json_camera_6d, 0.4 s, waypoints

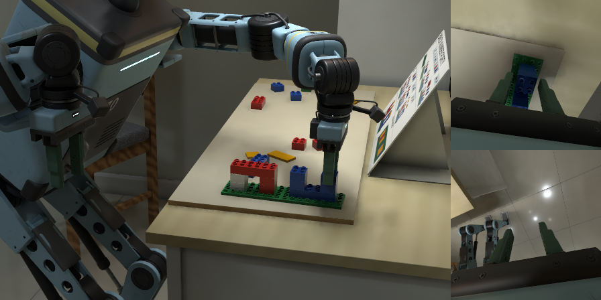R -259 39 1183, -1 93 37, -39 34 -86, 46. L 216 49 1480, -1 93 37, -28 35 -89, 46. Base. Camera 1436, 0 -93 -36
{"right": {"position": [-0.259, 0.039, 1.183], "rotation": [0.921, 0.152, -0.360, -0.391, 0.336, -0.857], "gripper": 0.046}, "left": {"position": [0.216, 0.049, 1.480], "rotation": [0.959, 0.110, -0.261, -0.283, 0.349, -0.893], "gripper": 0.046}, "base": [0.000, 0.000, 0.000]}

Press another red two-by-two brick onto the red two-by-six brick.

{"right": {"position": [-0.259, 0.039, 1.183], "rotation": [0.921, 0.151, -0.360, -0.391, 0.336, -0.857], "gripper": 0.046}, "left": {"position": [0.215, 0.037, 1.477], "rotation": [0.959, 0.111, -0.260, -0.283, 0.347, -0.894], "gripper": 0.046}, "base": [0.000, 0.000, 0.000]}
